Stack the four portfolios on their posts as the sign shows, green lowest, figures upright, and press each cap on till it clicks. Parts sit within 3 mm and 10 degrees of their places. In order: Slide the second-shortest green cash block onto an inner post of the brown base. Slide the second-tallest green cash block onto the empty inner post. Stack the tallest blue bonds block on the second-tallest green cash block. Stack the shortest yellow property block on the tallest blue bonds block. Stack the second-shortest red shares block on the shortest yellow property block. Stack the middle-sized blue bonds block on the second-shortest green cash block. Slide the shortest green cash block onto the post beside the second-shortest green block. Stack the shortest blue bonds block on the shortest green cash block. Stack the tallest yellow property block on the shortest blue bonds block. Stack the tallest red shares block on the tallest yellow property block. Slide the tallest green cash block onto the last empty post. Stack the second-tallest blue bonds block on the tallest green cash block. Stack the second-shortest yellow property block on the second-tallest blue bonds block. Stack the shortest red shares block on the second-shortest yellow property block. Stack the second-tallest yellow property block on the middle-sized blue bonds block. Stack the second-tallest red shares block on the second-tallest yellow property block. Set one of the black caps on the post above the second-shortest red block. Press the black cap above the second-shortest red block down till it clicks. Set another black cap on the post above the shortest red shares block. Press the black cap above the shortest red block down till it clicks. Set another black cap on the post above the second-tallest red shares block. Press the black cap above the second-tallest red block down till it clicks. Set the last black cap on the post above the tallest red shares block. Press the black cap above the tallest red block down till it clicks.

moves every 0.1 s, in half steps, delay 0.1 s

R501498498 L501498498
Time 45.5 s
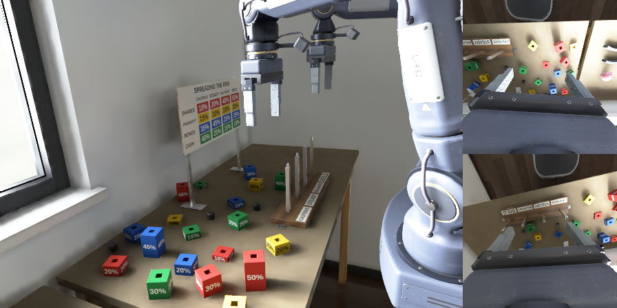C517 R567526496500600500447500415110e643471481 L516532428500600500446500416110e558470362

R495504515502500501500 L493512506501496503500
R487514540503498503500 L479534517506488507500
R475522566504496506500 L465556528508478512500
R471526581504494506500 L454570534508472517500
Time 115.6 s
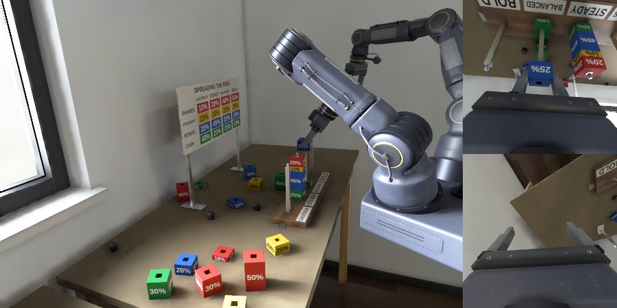C517 R631544611489599513424500435110e680484537 L561576528450583525456500410044e538496464

L502552496e491532531
L499572497e488544541
L499580497e489550543
L502580496
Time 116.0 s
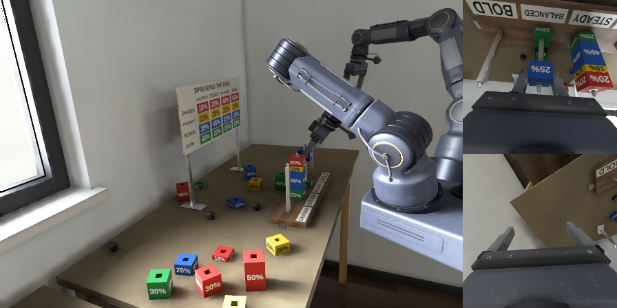C517 R631544611489599513424500435110e680483537 L561588528449582525456500410044e537501469

L502580496
L499568497
L499556497500500500519
L500532496
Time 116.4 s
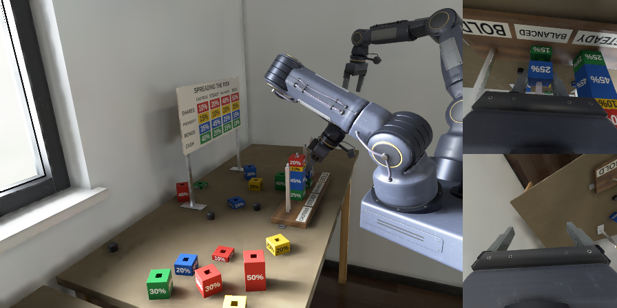C517 R631544611489599513424500435110e680483537 L561604528449582525456500410044e536511477

hold
hold
L501498498
hold
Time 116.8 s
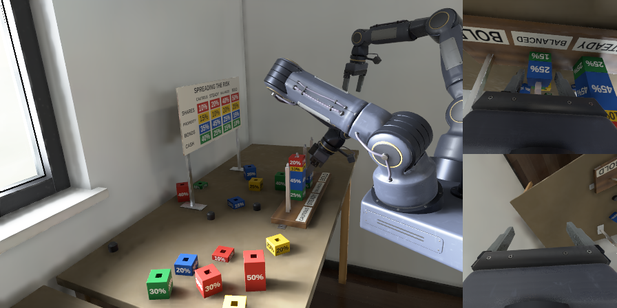C517 R631544611489599513424500435110e680483537 L561607528449582525456500410063e536514479

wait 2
L498468499
L496436500e497462468
L481412503e494450449
L462408507501500503500e493448438
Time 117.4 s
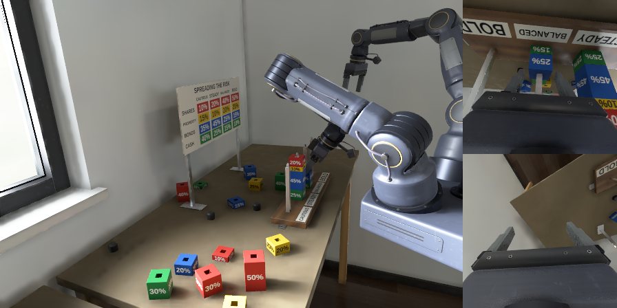C517 R631544611489599513424500435110e680483537 L560600528449582525456500410063e536509476

L435426513502502505500e489460436
L411450518503502508500e480476441
L397478520505502509500
L392498522505504509500
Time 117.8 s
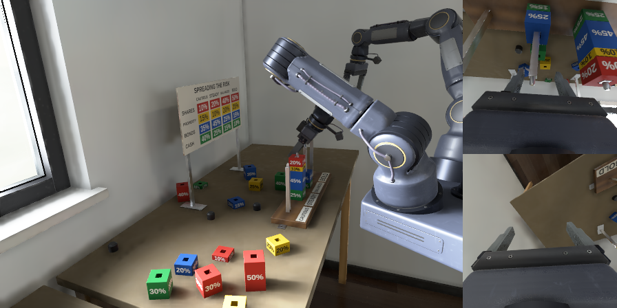C517 R631544611489599513424500435110e680484537 L548585531447581527455500411063e533501463

L392512522505504509500
L396520522505502509500
L396526522505504509500e471534487
L398526523506504507500
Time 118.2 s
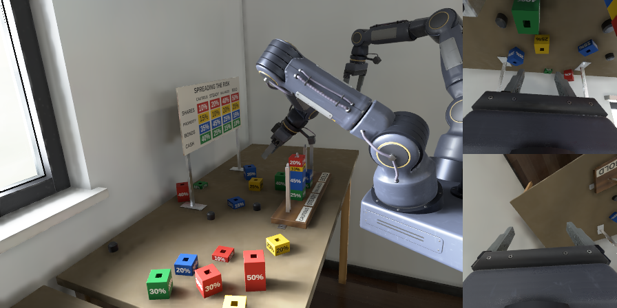C517 R631544611489599513424500435110e680483537 L524587536443576530453500412063e528503456

L396528522506504507500
L396526522505504509500
L398528523505504509500
L396530522505502509500
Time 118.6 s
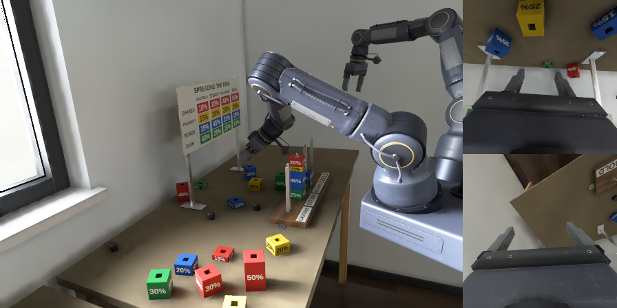C517 R631544611489599513424500435110e680483537 L502592540440572534450500413063e523510454

L396532522508502508500
L403534521508504508500e478556505
L418538518506504507500e481558509
L437538514504502506500e486552511
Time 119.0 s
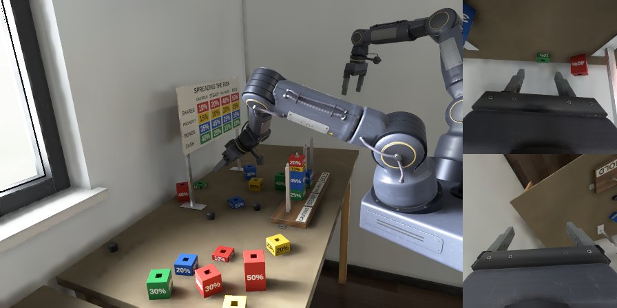C517 R631544611489599513424500435110e680483537 L479599545436567538449500414063e518520455

L467526510503502503500
L492512503
L503502499
hold
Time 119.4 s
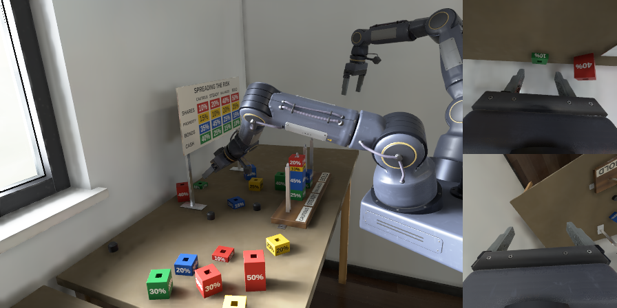C517 R631544611489599513424500435110e680484537 L470606547435565540447500415063e516527456

hold
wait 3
L502498501
hold
L503498499
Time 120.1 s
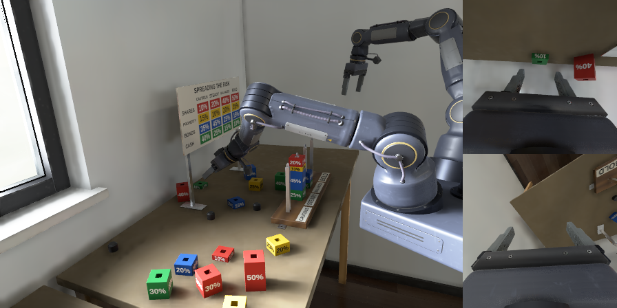C517 R631544611489599513424500435110e680484537 L471606547435565540447500415063e516527456

hold
hold
L485514509
L472532518
L465546524
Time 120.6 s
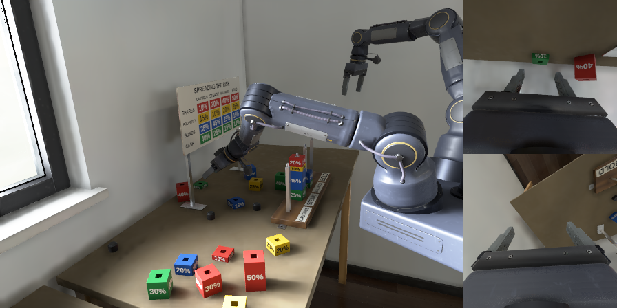C517 R631544611489599513424500435110e680484537 L470607548435565540447500415063e516529457

L463546525501500503491
L466540522
L473532516
L485516509
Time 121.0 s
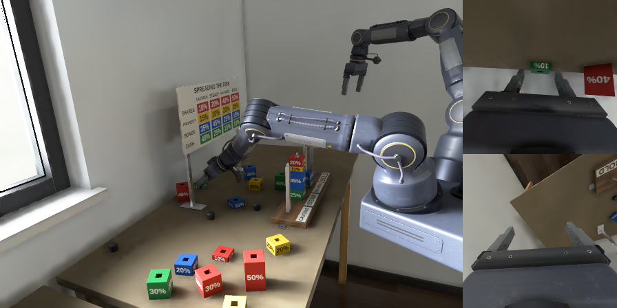C517 R631544611489599513424500435110e680484537 L461617553435564540448500415063e517541464

L497504501
hold
L502498496500500500479
L501498498
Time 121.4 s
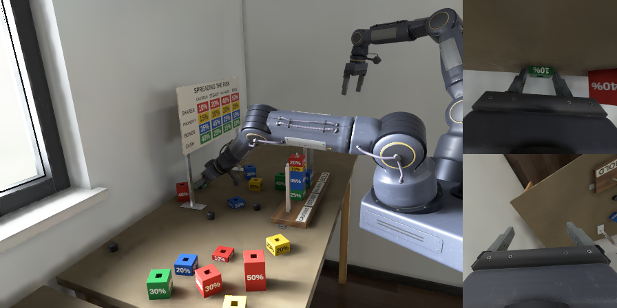C517 R631544611489599513424500435110e680484537 L460619554435564540447500415054e517542465

hold
hold
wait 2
L507484475
L517466451500498500500
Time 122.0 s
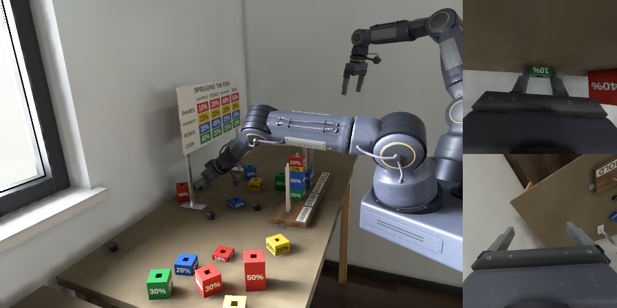C517 R631544611489599513424500435110e680484537 L460619554435564540447500415044e517540463

L538448445
L564440454
L578436467500498500500e504438467
L587436477
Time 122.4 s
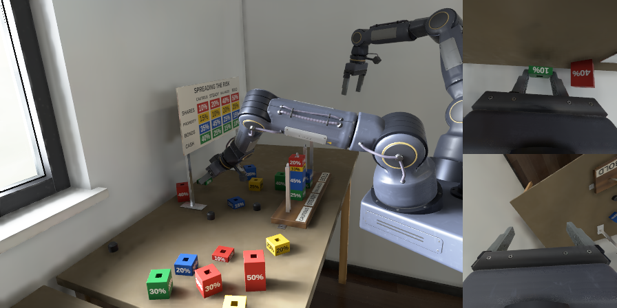C517 R631544611489599513424500435110e680483537 L470608544434564540448500414044e516526454

L589440487500498500500
L591440492500498500500
L596440495498496499500
L594442496
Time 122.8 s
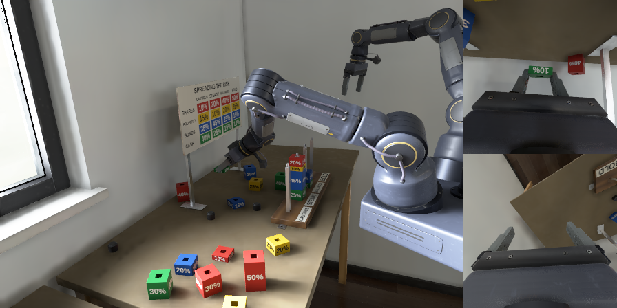C517 R631544611489599513424500435110e680483537 L486597541434564539449500414044e519517452

L593442498500498500500
L593442498
L596440496500498500500
L593442498e528468515
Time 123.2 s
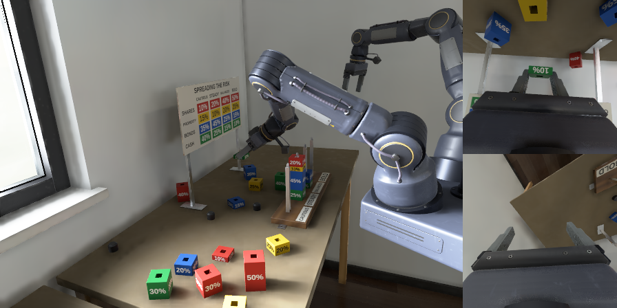C517 R631544611489599513424500435110e680483537 L508583541433564538451500413044e527505455

L591442497500496500500
L591442497
L593440498
L591444497500498500500
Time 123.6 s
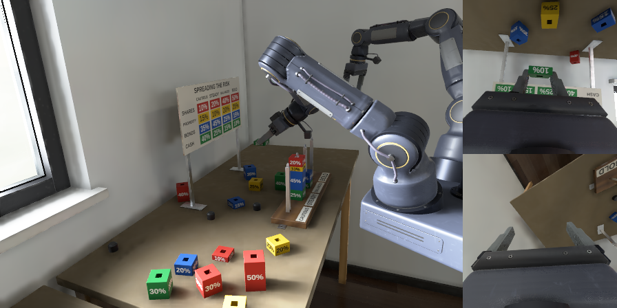C517 R631544611489599513424500435110e680484537 L528571541432564537452500412044e534498459

L591444497
L593444498500498500500e535482529
L593448498e535488535
L595456503500498500500
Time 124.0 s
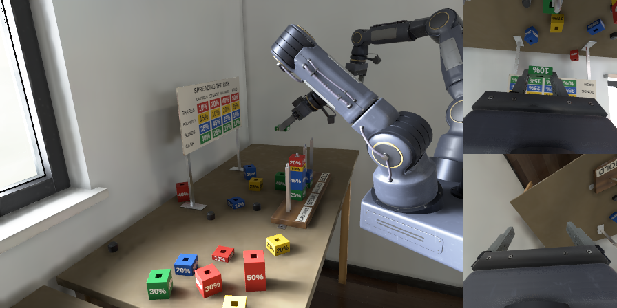C517 R631544611489599513424500435110e680483537 L548559541432564536453500412044e542493465

L598474511500496500500
L596498521
L578534532500498500500
L553564539e534550576
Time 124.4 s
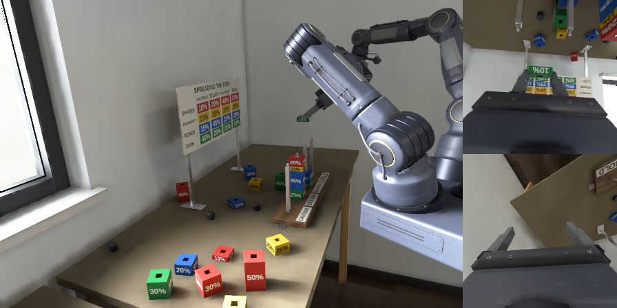C517 R631544611489599513424500435110e680483537 L566555544431564534455500411044e550493475

L527576538e520556564
L509570530501500498500e510546546
L502542516e505526524
L500518504e501514512
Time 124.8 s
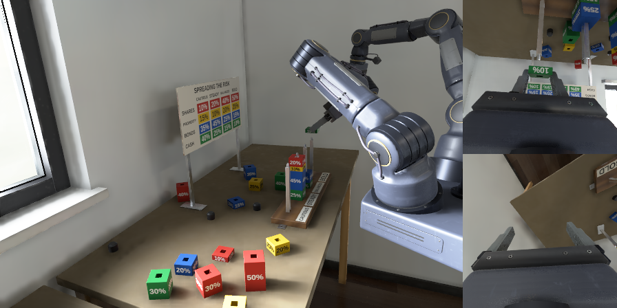C517 R631544611489599513424500435110e680484537 L573569552431564533456499410044e556503488

hold
hold
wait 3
L497498497
hold
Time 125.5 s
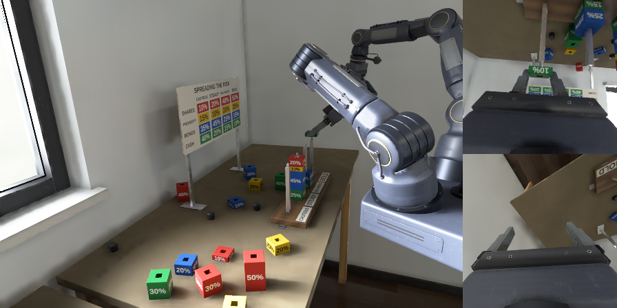C517 R631544611489599513424500435110e680483537 L573572553431564534456500410044e556505490

L497498497
hold
hold
L500500496
L500504496
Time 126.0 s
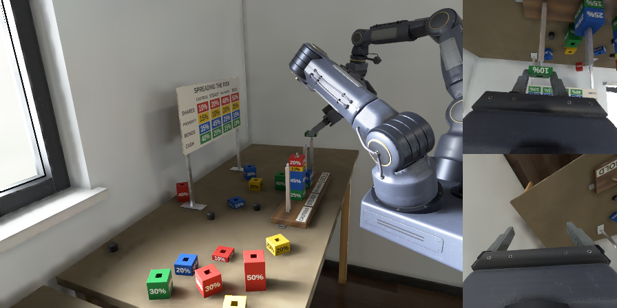C517 R631544611489599513424500435110e680483537 L573572553431564534456500410044e555505489

L500508496
L501510498
L501510498
L499510497
